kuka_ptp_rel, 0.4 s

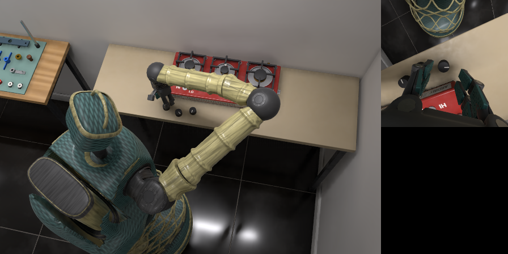R joints 115 20 77 129 -73 -73 -63, 448 91 894, 0 0 -100, 22 98 0, 60. Torso joints 505. Base. Camera -60 -636 2482, 27 31 -91, 63 -77 -8

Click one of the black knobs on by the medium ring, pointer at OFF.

PTP_REL {A1 -0.16, A2 -0.32, A3 -0.34, A4 0.10, A5 -0.42, A6 0.36, A7 0.37}
